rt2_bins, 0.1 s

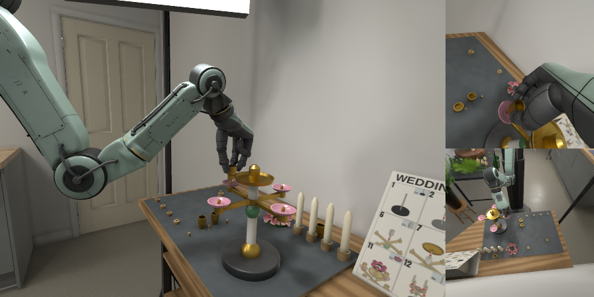R 602 -104 1108, 0 0 -100, 97 25 1, 21, tips 20 35 148, 31 75 150, 8 76 150, -14 52 67. Base. Camera 211 -643 1277, 55 82 -18, 83 -55 3

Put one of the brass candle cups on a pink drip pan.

0 128 128 124 128 128 128 241 128 128 128 128 128 128 128 128 128 128 128 128 128 128 128
